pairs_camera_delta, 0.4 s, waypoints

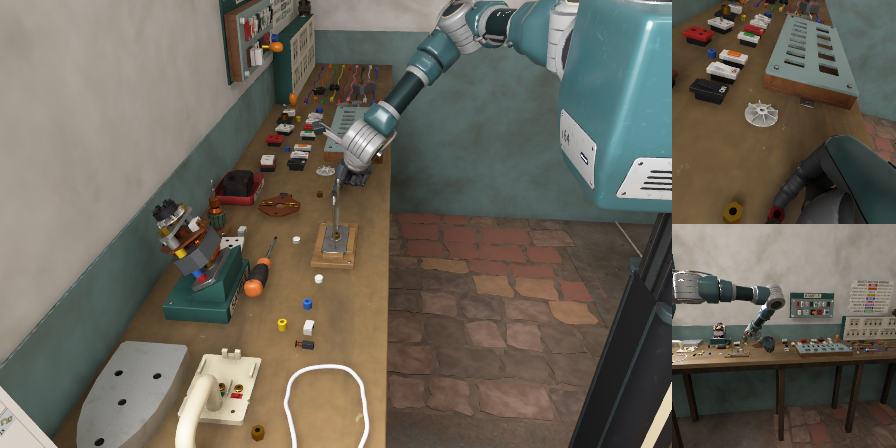R 3 -82 1239, -36 74 56, 29 -48 83, 4, tips 15 33 124, 16 58 125, 6 45 66, -10 41 59, -22 41 54. Base. Camera 1375, 0 -86 -51

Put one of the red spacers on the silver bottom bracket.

position x=+0 y=-30 z=-39 rotation rx=-0.1 ry=-1.3 rz=-0.8 grip=-4 thumb thumb_x=+0 thumb_y=+9 thumb_z=-2 index index_x=+1 index_y=-9 index_z=-3 middle middle_x=+0 middle_y=+0 middle_z=-3 ring ring_x=+0 ring_y=+2 ring_z=-3 little little_x=+0 little_y=+1 little_z=-2
